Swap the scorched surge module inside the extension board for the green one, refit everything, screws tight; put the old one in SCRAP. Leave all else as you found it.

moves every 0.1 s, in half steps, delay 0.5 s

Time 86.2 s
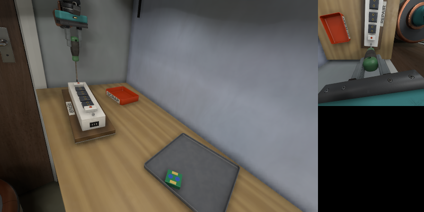C527 R406535429500600500447500415033

hold
hold
hold
hold
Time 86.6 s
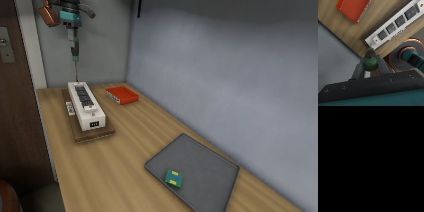C527 R406535429500600500525500403033

R499494497
R499482497
R499466497
R501450494500502500500
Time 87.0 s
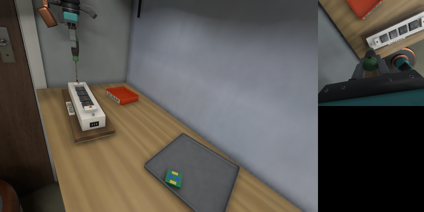C527 R406535429500600500541500409033

R518444484500508500500
R539446471500514500500
R571464452499522502500
R597482436498526504500
R615500426499528504500
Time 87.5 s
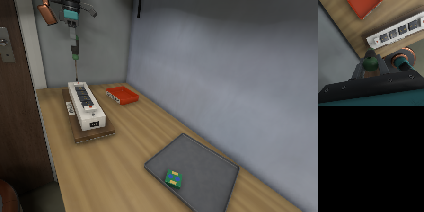C527 R406532429499600500541500409033

R622506422499528504500
R622508420499526504500
R622508420499526504500
R622510421497526504500
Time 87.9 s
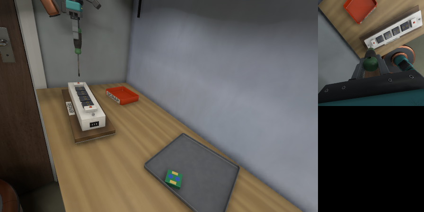C527 R413525424499600500533500406033

R621510421497528504500
R621510421498528502500
R621510420500528502500
R622508422500526502500
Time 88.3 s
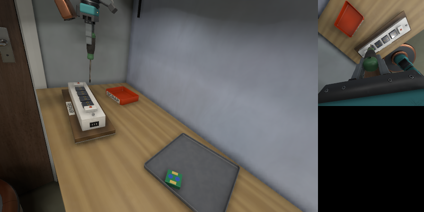C527 R430526414496600500520500402033

R623508421500526504500
R624510422500526504500
R623510422500528504500
R623510423500528504500
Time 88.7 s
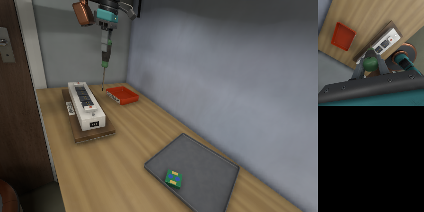C527 R452528400493600500503500400033

R620508422501528504500
R622510423501528504500
R622510423501526504500
R622510424501526504500
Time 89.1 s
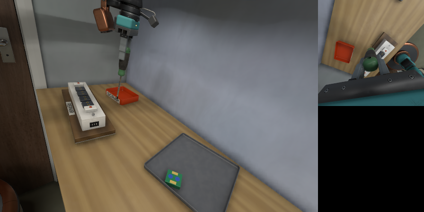C527 R473530387491600501488500401033

R621510423501526504500
R622508424501528502500
R620510423501528504500
R618516426502526505500
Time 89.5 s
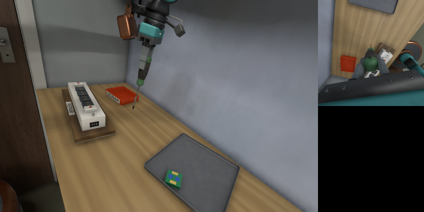C527 R493532375488599504472500404033

R614524429504524509500
R602540436507520512500
R587554443510516517500
R568568453514510522500
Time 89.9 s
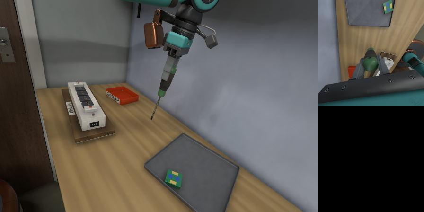C527 R513534363486599506458500409033

R553574463515504523500
R536566475515502522500
R523550484511500517500
hold
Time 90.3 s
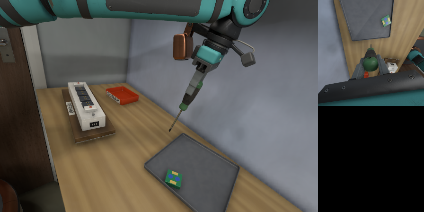C527 R531538351482598511446500416033

R502510496
hold
hold
hold
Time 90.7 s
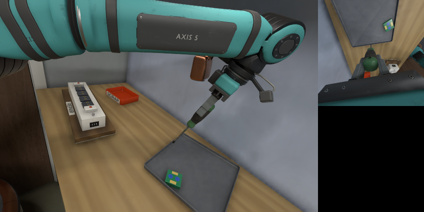C527 R541550345470593520444500417033

hold
R495496503
R495496506
hold
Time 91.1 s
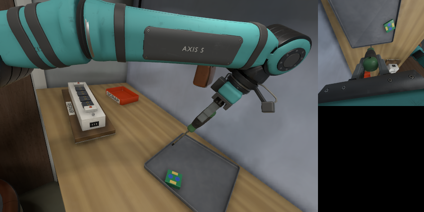C527 R542553344468592522444500417033

hold
hold
hold
hold
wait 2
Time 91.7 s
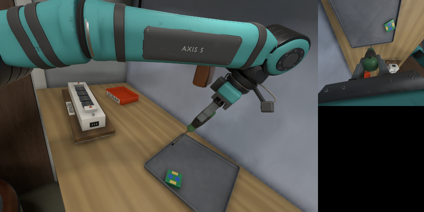C527 R541553345468592522444500417033

R498508501500500500508
R501520502
R513532494
R528536484502500499508
R548542467
R562548456
R570564450497500499508
R572574453
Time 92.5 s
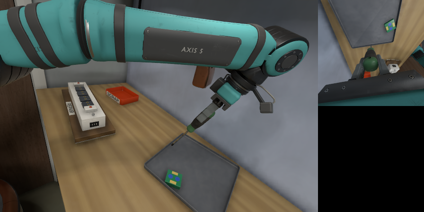C527 R541554345468592522444500417033

R563580457
R557584459498500497500
R550588463
R542590469
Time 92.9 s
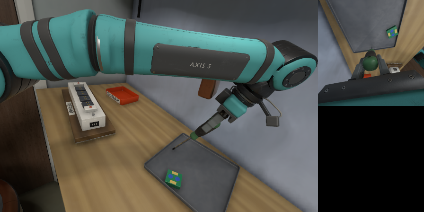C527 R548560341467592522444500417034

R531584479
R520570484
R512554489
R507542493
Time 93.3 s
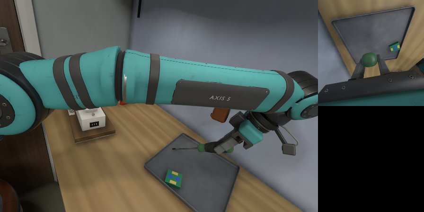C527 R559573333467592522444500417034

R507536495
R505530497498500497500
R503520498
hold
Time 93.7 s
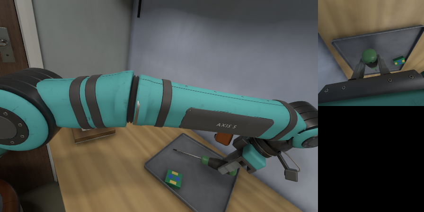C527 R565588329468592522444500417034

hold
hold
R498500501
R498498501
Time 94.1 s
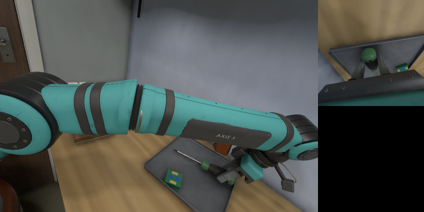C527 R567595328468592522444500417034

hold
hold
R498496501500500500517
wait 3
R496496501
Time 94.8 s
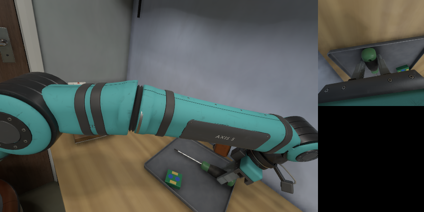C527 R567595328469593521444500417033

hold
hold
hold
R498482501
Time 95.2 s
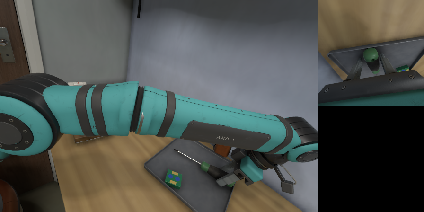C527 R567596328468592521444500417050

R498468501
R497450499
R497444499
R497456499
hold
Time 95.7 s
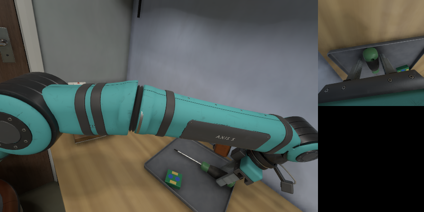C527 R567595328469593521444500417050

R497490502
hold
hold
hold
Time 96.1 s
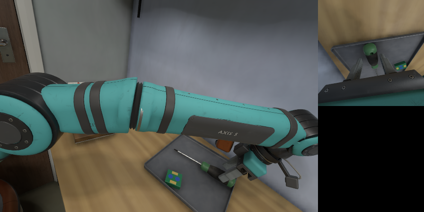C527 R567590328469593521444500417050

R497480499499500498540
R496462501499500498540
R486428507499502498535
R470408516499502498500
R441406531498504497500
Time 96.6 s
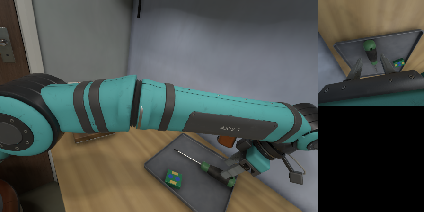C527 R567587328469593521444500417050

R410418543497506495500
R388448553495508493500
R376470561494510492500
R373490563494510492500
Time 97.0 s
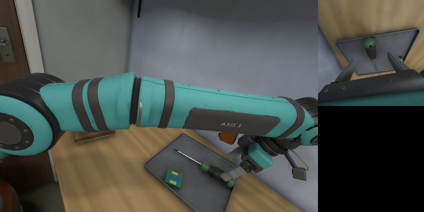C527 R567582328469593521444500417096

R372498563493510490500
R369498563494510492500
R369496564494510492500
R370496565494510492500
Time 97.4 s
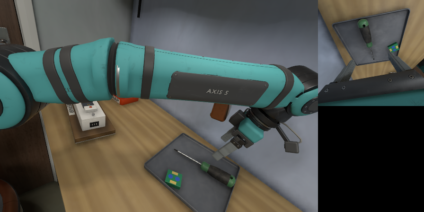C527 R555569334472594520441500419096

R371496564494510492500
R371498565493510492500
R371498562493510493500
R370498563493508493500
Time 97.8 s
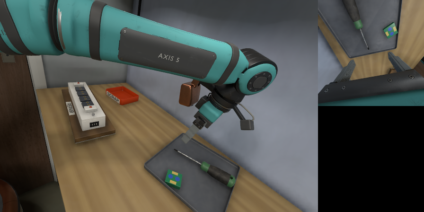C527 R535568344478596518437500423096

R371496562493508493500
R371496562493508493500
R371496563493510493500
R370498563493510493500
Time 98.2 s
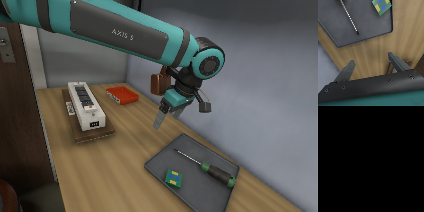C527 R514568354483597516432500426096

R371498562494510494500
R371498560494510495500
R370498561494510495500
R369498561492510493500
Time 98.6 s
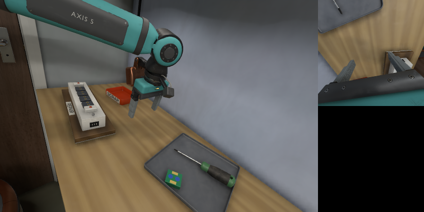C527 R493568364488598512429500430096

R372498562492510494500
R371498562494508495500
R373498560494508495500
R376502558494508495500
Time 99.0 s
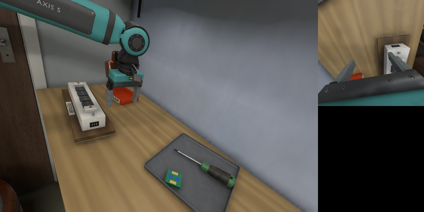C527 R472568375492599509425500434096

R384506553494508495500
R412514542495508496500
R440520528
R469518512
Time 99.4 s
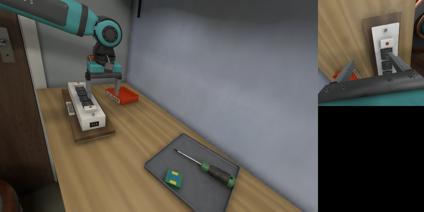C527 R452568385497600504421500439096

R487510505
hold
hold
hold
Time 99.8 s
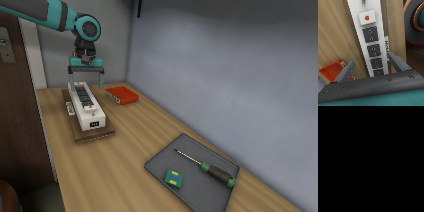C527 R433570394500600500418500442096

hold
R499498497
R501498496
hold
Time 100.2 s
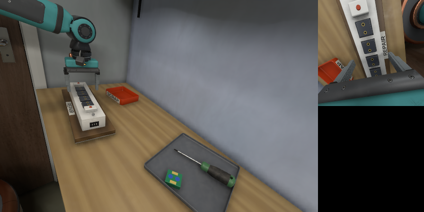C527 R429572396500600500418500443096

hold
hold
hold
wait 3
R498514496
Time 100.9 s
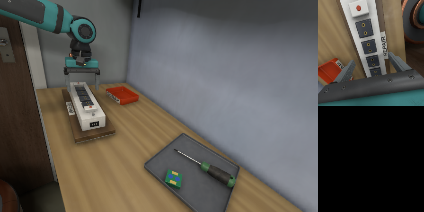C527 R429572396500600500418500443096

R498528496
R498540496
R497538498
R498532499
R498522499
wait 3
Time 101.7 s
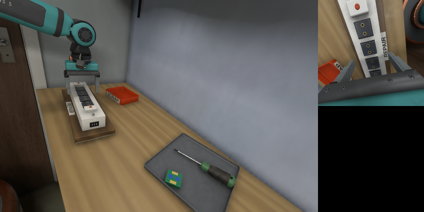C527 R429576396500600500418500443096

hold
R498498499500500500479
hold
hold
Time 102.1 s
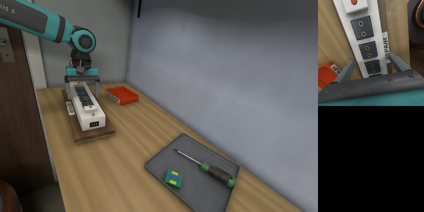C527 R429580396500600500418500443096

hold
hold
R499498497500500500493
R499498497500500500504
hold
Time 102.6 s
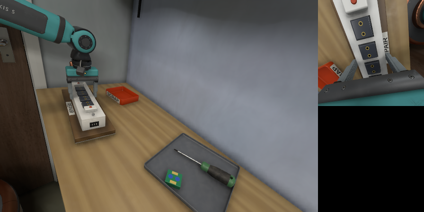C527 R429581396500600500418500443080

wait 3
R498492499
R498484499
R498468499
R502452494
R515444474
R534446448
R554460418
R569474397
R577486385
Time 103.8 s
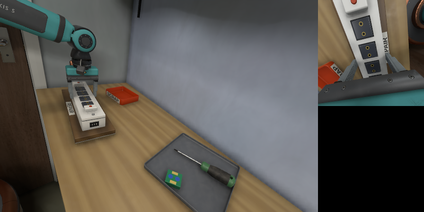C527 R429579396500600500418500443080

R579492382
R579496382
R579496382
R580496381
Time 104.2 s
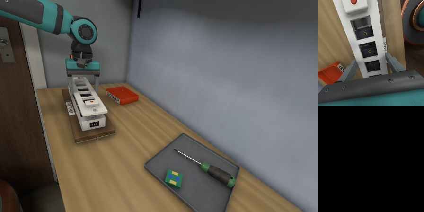C527 R433571389500600500418500443080

R580496381
R580496381
R580496381
R580498381
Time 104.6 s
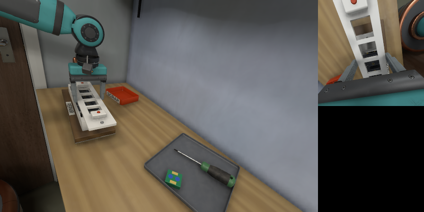C527 R444570373499600501418500443080

R579498382
R579500382
R578504384
R575522392
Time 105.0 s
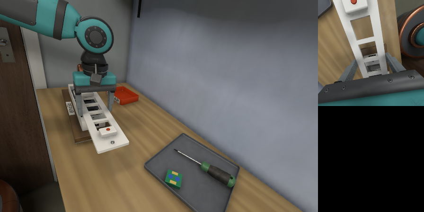C527 R459570352499600501418500443080

R566544402
R550572425
R532588450
R518596474
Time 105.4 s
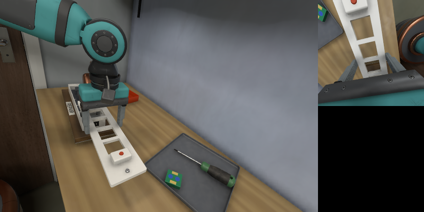C527 R472570333499600501418500443080

R507592490
R501578498
R497560501
R497538501
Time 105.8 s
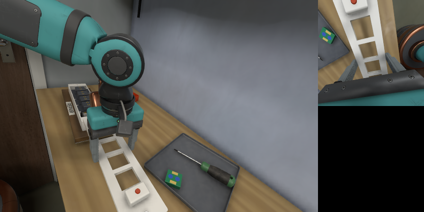C527 R484576317499600501418500443080

R497522501
hold
hold
hold
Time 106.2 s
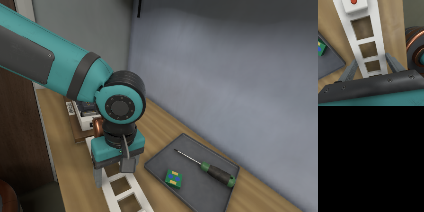C527 R486592313500600500418500443080

R499498502500500500516
hold
hold
hold
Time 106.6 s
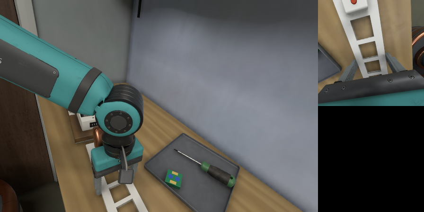C527 R486598313500600500418500443080

hold
hold
hold
hold
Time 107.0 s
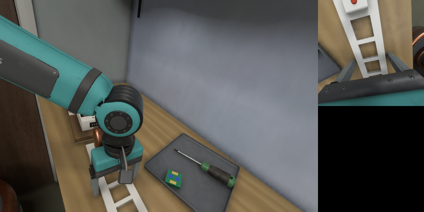C527 R486598313500600500418500443093

R497498501
R496498502
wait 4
R498486499
R498472499
R498458499
R497450501
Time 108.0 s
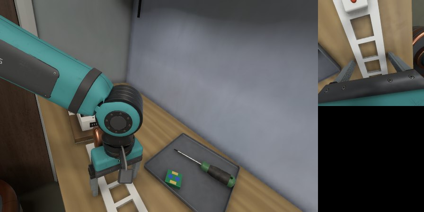C527 R486598313500600500418500443096

R497460501
hold
hold
hold
hold
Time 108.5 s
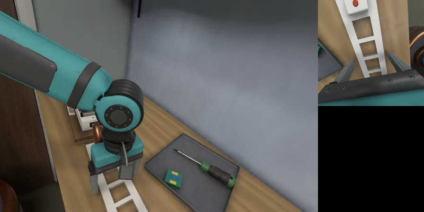C527 R486594313500600500418500443096

R497482501500500500460
R498462503500500500460
R492430512500500500467
R484406523
R464402548
